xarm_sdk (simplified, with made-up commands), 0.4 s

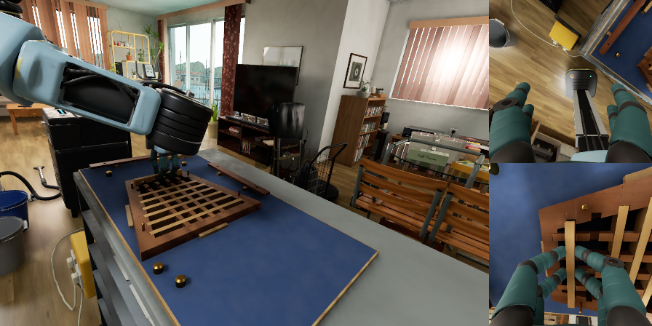R 450 -270 54, 6 7 -100, -55 -83 -9, 6, tips 19 -11 130, 19 11 131, -19 12 130, -19 -11 130. L 385 144 308, 0 0 -100, 0 -100 0, 112, tips 19 66 131, 19 -66 131, -19 -66 131, -19 66 131. Base. Camera -172 -666 372, 91 21 -35, 25 -97 8
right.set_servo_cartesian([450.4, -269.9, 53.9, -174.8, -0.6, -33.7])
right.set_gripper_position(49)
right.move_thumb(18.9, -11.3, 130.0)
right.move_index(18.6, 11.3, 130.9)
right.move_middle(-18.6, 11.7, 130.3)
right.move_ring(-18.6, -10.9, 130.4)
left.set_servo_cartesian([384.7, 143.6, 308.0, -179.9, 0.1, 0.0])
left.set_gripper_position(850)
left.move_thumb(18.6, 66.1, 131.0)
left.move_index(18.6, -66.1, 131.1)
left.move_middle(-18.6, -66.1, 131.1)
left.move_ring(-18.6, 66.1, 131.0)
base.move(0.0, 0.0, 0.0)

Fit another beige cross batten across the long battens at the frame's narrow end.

right.set_servo_cartesian([450.8, -270.1, 46.7, -174.8, -0.6, -33.7])
right.set_gripper_position(0)
right.move_thumb(18.9, -1.0, 125.8)
right.move_index(18.6, -9.7, 120.2)
right.move_middle(-18.6, -7.5, 120.8)
right.move_ring(-18.6, 7.1, 121.4)
left.set_servo_cartesian([385.1, 143.9, 307.9, -179.9, 0.0, 0.0])
base.move(0.0, -0.1, 0.0)
